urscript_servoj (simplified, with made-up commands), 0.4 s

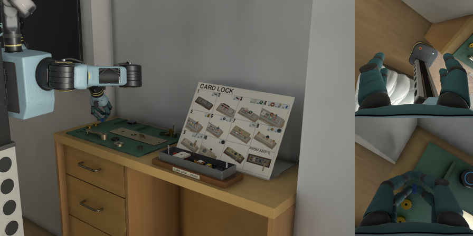R joints 84 25 -99 101 -121 65 -29, 516 -2 46, 42 18 -89, 39 -92 0, 0, tips 19 -6 131, 19 7 131, -19 12 131, -19 -11 131. L joints 130 86 -97 134 -64 111 -14, 299 302 256, 0 0 -100, 39 -92 0, 112, tips 19 66 131, 19 -66 131, -19 -66 131, -19 66 131. Torso joints 653. Base. Camera -998 -1408 613, 81 52 -27, 54 -84 0
right: servoj([1.4716, 0.4421, -1.7224, 1.7709, -2.1164, 1.1410, -0.4999])
right: rq_move(255)
right: set_thumb([0.019, -0.006, 0.131])
right: set_index([0.019, 0.007, 0.131])
right: set_middle([-0.019, 0.012, 0.131])
right: set_ring([-0.019, -0.011, 0.131])
left: servoj([2.2677, 1.5080, -1.6871, 2.3460, -1.1170, 1.9402, -0.2510])
left: rq_move(0)
left: set_thumb([0.019, 0.066, 0.131])
left: set_index([0.019, -0.066, 0.131])
left: set_middle([-0.019, -0.066, 0.131])
left: set_ring([-0.019, 0.066, 0.131])
set_torso([0.653])
set_base([0.000, 0.000, 0.0000])

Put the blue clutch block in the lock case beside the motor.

right: servoj([1.4979, 0.4475, -1.6997, 1.7849, -2.0831, 1.1679, -0.5106])
right: set_thumb([0.019, -0.004, 0.129])
right: set_index([0.019, 0.004, 0.129])
right: set_middle([-0.019, 0.006, 0.129])
right: set_ring([-0.019, -0.005, 0.129])
set_base([0.000, 0.000, 0.0001])
